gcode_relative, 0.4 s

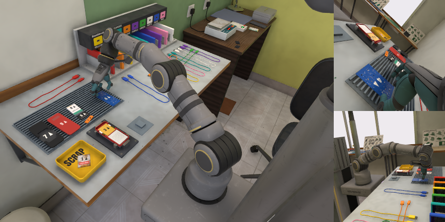R 558 -47 24, -9 0 -100, -1 100 0, 30, tips 13 9 91, 13 69 91, 5 36 62. Base. Camera 10 416 586, 35 -65 -67, -82 -56 11

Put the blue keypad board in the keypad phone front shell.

G91 G1 X0.2 Y0.5 Z-4.7 A0.0 B0.0 C0.0 S30.1
